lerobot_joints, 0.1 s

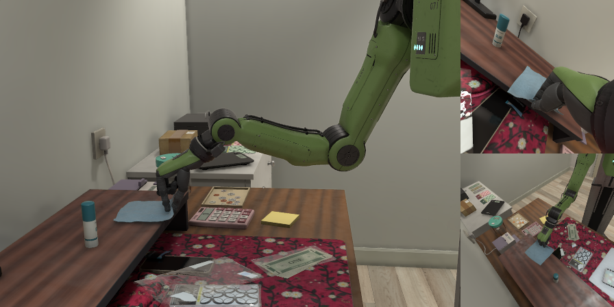R joints 16 11 94 -67 16, 593 -257 872, 12 -3 -99, 96 -25 12, 0, tips 14 40 125, 16 53 126, 6 44 67, -10 41 59. Torso joints 755. Camera 654 878 1258, -17 -96 -23, -98 18 -3
{"j1.pos": 15.8, "j2.pos": 11.4, "j3.pos": 93.6, "j4.pos": -66.9, "j5.pos": 16.0, "grip.pos": 0, "thumb_x.pos": 14.2, "thumb_y.pos": 40.3, "thumb_z.pos": 124.9, "index_x.pos": 16.4, "index_y.pos": 52.9, "index_z.pos": 126.0, "middle_x.pos": 6.5, "middle_y.pos": 43.7, "middle_z.pos": 67.4, "ring_x.pos": -10.1, "ring_y.pos": 40.7, "ring_z.pos": 59.5, "t1.pos": 755.4}

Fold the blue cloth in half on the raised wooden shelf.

{"j1.pos": 19.9, "j2.pos": 11.2, "j3.pos": 90.5, "j4.pos": -74.1, "j5.pos": 18.8, "grip.pos": 0, "thumb_x.pos": 16.5, "thumb_y.pos": 54.1, "thumb_z.pos": 120.3, "index_x.pos": 19.4, "index_y.pos": 38.8, "index_z.pos": 121.0, "middle_x.pos": 6.5, "middle_y.pos": 43.7, "middle_z.pos": 64.4, "ring_x.pos": -10.1, "ring_y.pos": 41.7, "ring_z.pos": 56.5, "t1.pos": 755.4}
